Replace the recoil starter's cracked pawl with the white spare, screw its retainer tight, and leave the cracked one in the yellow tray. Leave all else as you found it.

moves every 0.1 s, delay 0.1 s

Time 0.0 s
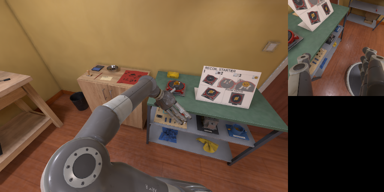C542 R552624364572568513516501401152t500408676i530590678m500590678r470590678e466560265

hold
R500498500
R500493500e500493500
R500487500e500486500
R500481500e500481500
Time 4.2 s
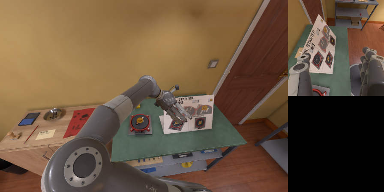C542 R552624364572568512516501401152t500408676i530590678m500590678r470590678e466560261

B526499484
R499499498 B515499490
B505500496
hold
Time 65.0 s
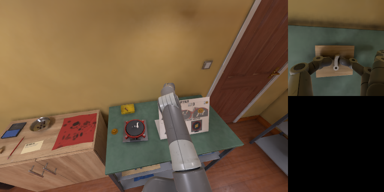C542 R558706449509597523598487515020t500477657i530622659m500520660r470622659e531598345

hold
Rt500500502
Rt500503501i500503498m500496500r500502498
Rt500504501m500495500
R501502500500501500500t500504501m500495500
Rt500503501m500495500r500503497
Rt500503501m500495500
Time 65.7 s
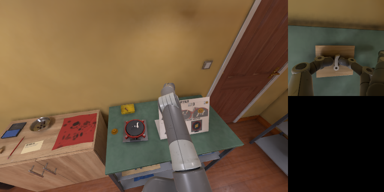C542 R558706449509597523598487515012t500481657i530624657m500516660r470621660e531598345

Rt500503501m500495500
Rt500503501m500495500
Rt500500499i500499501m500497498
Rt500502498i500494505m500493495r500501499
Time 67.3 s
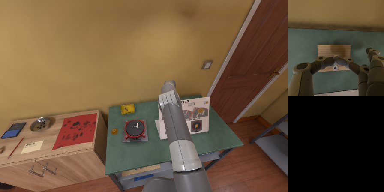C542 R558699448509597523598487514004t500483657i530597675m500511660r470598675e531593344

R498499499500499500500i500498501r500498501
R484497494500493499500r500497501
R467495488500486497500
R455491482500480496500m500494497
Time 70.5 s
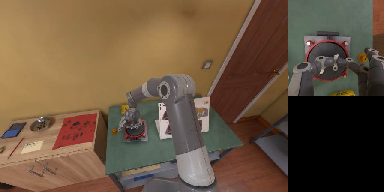C542 R475688370491597478401490497003t500484657i530594677m500511660r470594677e527557324

R500501500
R500504500500501499500
R500507500500502498500
R500508499
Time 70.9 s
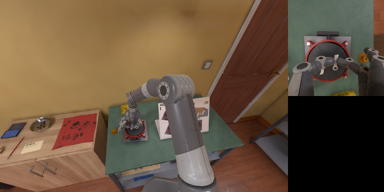C542 R475689370492597478400491498004t500484657i530594677m500511660r470594676e526558324

R500507499
R501506500
R501505501
R500504500
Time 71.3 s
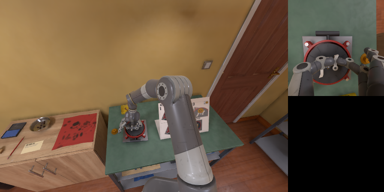C542 R475692370492597478400492498004t500484657i530594677m500511660r470594676e525559325

R500504500
R500504500
R500504500
R500503500
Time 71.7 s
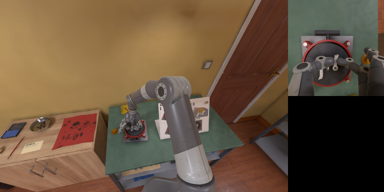C542 R475694370492597478400492499004t500484657i530594677m500511660r470594676e525561326

R501502500
R501501500
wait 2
R500501500t500502499m500497498
R500502500t500500501m500499500
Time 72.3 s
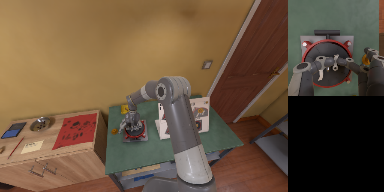C542 R475695370492597478400492499004t500484657i530594676m500511660r470594676e525561327

Rt500498500m500501500
Rt500497500m500502500
R500498500t500495500m500504500
R500493500t500493501i500509496m500507499r500509496
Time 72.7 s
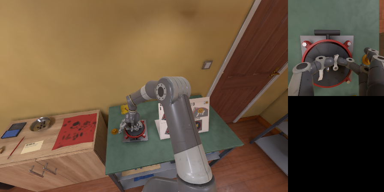C542 R475695370492597478400492499006t500483657i530594676m500513661r470594676e525561327

R500488500t500495501i500517491r500517491
R500484499t500498501i500517491m500504500r500517491
R500475499i500516490r500516490
R500468500i500515489r500515489
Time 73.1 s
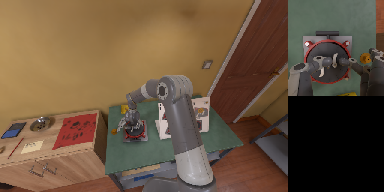C542 R475690370492597478400492499018t500478657i530608669m500519660r470608669e526558325

R500477500t500501500i500512491r500511491
Rr500507494
Ri500503497r500504497
Ri500502498
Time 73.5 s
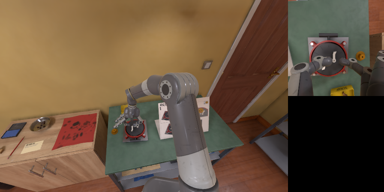C542 R475681370492597479400491499018t500478658i530623658m500519660r470622659e527554321

hold
Rt500492509i500499501m500508507r500495504
Rt500473519i500492506m500530518r500486510
Rt500446520i500481513m500548519r500477515
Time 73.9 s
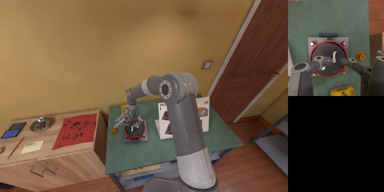C542 R475681370492597478400492499020t500477659i530622660m500521662r470622660e527554321

Rt500443512i500474516m500555511r500481512
Rt500453500i500479511r500490505
Rt500474496i500485507m500520498r500499500
Rt500488496m500512497
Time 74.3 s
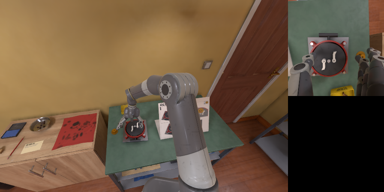C542 R475681370492597478400492499136t500420680i530597676m500579681r470593679e527554321

Ri500497501r500504497
R500498500501499500500t500502499i500495500m500499499r500496498
R500492500502498501500t500511500i500488500m500489500r500488498
R499485500503497501500t500511500i500488500m500489500
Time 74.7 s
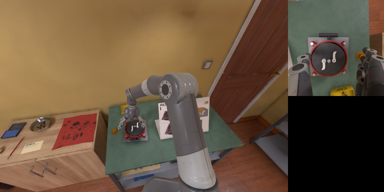C542 R475681370492597479400491497152t500411676i530587678m500587679r470587681e527553320

R498480499507494502500t500510499i500489499m500490499
R495479499511492503500t500508499i500489499m500490499r500492498
R494481499513491504500t500507500i500489500m500489500r500490500
R493485499515491504500t500506500i500487500m500488500r500489500
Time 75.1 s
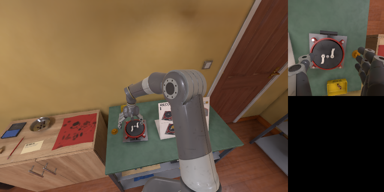C542 R474673370490599489401489488128t500422676i530573678m500573678r470576678e529547314

R492488499516492503500t500507500i500487500m500488500r500488500
R490489498516491503500t500507500i500488500m500488500r500489500
R489492499516490503500t500508500i500487500m500488500r500488500
R488494500516489502500t500509499i500487500m500488500r500488500
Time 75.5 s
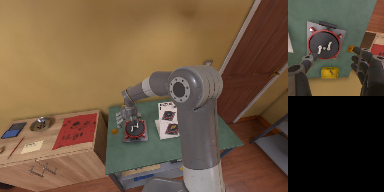C542 R469667370484598513405489470103t500431676i530557678m500557678r470560678e530537300

R485496500515488501500t500510499i500488500m500488500r500488500
R482498501514485500500t500510500i500488500m500488500r500488500
R477502502511481498500t500511500i500488500m500488500r500488500
R473505503508478495500t500511500i500488500m500488500r500488500
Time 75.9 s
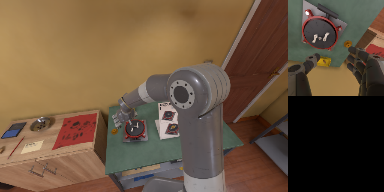C542 R462665371479593530415497448079t500441676i530542678m500543678r470546678e526535297

R471510504506477494500t500511500i500495500m500495500r500488500
R471514503504477493500t500512500i500495500m500495500r500495500
R474517503500480492500t500512500m500496500r500495500
R478518503496482491500t500512500
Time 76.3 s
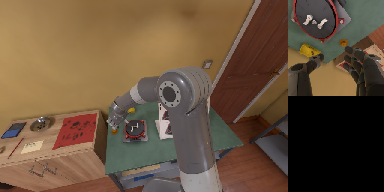C542 R451670372477593530435509424060t500452676i530534678m500535678r470534678e522540302

R482518504493484490500t500503500i500499500m500499500r500499500
R484518504492487489500t500503500i500498500m500497500r500496500
R485519502491487490500t500503500i500500501m500499500r500499500
R487521502491488490500t500505500i500500501
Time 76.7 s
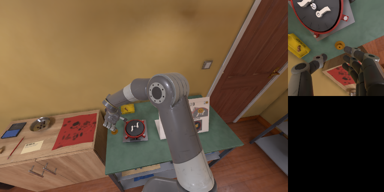C542 R442678373487598516458509410048t500460676i530531678m500532678r470532678e516552315

R491522502492489492500t500505500i500501500m500501500
R493522501493491494500t500504499i500498499m500499499r500498499
R495519501496493496500t500502500i500500499m500501500r500501500
R498515501498495498500r500501500
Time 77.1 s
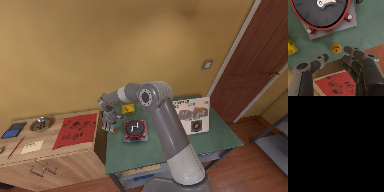C542 R438688374498600502475501403043t500465676i530531678m500531678r470531678e509566325

R500508500500497499500i500501500
hold
hold
hold
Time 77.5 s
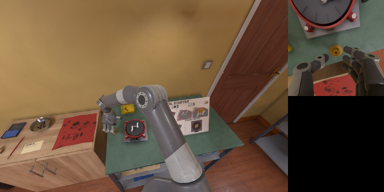C542 R437692374500600500480500402042t500466676i530531678m500532678r470532678e506570327

R500510502
R500519503
R500521502
R500517501
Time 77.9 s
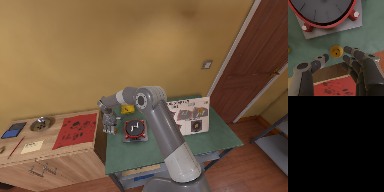C542 R437696374500600500480500402042t500466676i530531678m500532678r470532678e505573328

R500513500
R500510500
R501506500
hold
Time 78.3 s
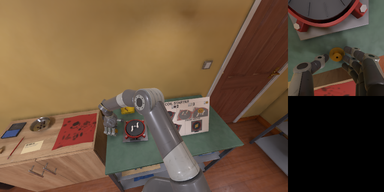C542 R437703375500600500480500402042t500466676i530531678m500532678r470532678e504577329

hold
hold
Rt500504500i500497500m500496500r500496500
Rt500512500i500489500m500488500r500488500
Rt500512500i500489500m500488500
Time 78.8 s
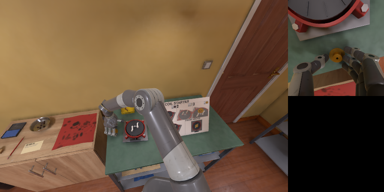C542 R437703375500600500480500402041t500466676i530531678m500531678r470531678e504577329

Rt500512500i500489500m500497500r500489500
Rt500500499i500502500m500501499r500502500
Rt500503497i500503499m500498498r500502499
Rt500506496i500502498m500493497r500501498
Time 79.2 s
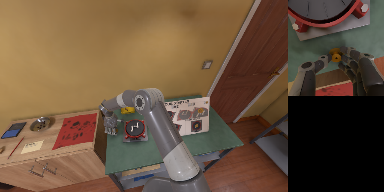C542 R437703375500600500480500402027t500476676i530520678m500526679r470520678e504577329

Ri500499499
R500499500t500508497i500496499m500491498r500496499
R500496500t500507498
R500493500
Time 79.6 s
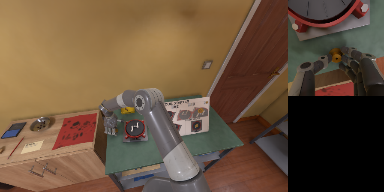C542 R437703375500600500480500402025t500477674i530521676m500525678r470520676e504577329

R500489500
R500485500m500490497
R500480500i500499500
R500478499
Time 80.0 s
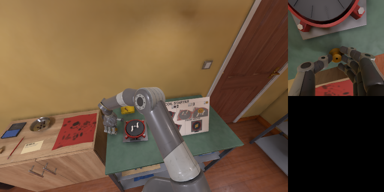C542 R437699375500600501480501402025t500478674i530519676m500526678r470518676e505574328

R500485500
R500495500499500500500r500499500
hold
Rm500489497
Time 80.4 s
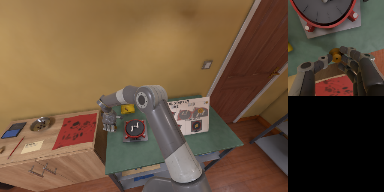C542 R437692375500600500480500402024t500478674i530519676m500525678r470518676e506571327

R503499499
R516495500500498500500
R531490502500496500500
R544484503499494500500
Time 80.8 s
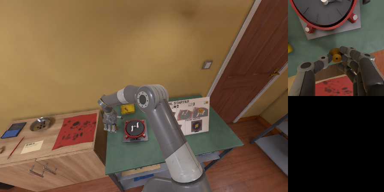C542 R440692374500600500481500402024t500477674i530518676m500525678r470517676e509569327

R551480503498492500500
R553479503498491500500
R552481502497491500500
R547486502497491500500
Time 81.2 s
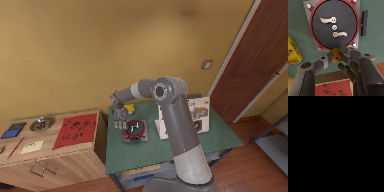C542 R461684376500600499493499400024t500477674i530518676m500525678r470517676e524559325

R539491502497491500500
R528500502498493499500
R518507502499494499500
R509507500
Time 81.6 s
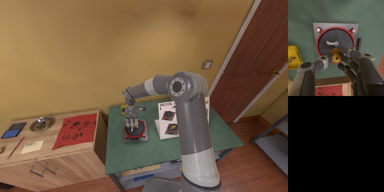C542 R478680377500600495505495400024t500477674i530518676m500525678r470517676e536554323

hold
R500499500
hold
hold
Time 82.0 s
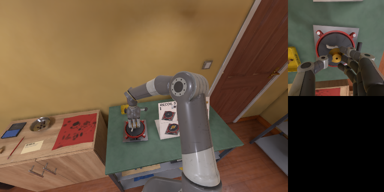C542 R481682377501600495508495400024t500477674i530518676m500525678r470517676e537555323

R500502500
R500505499
R500506499
R500506500
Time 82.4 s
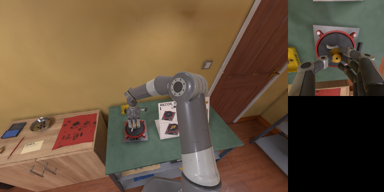C542 R481683377501600495508495400024t500477674i530518676m500525678r470517676e536556324

R500506500
R500506500
R500505499
R500503500t500506499m500489497
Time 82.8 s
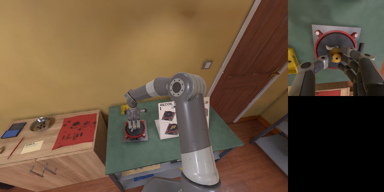C542 R481686377501600495508495400024t500478674i530518676m500525678r470517676e536557325

R501502500500504500500e497499499
R501502500500510500500i500499500e496498498
R501502500500517500500m500488496
R501502500500525500500
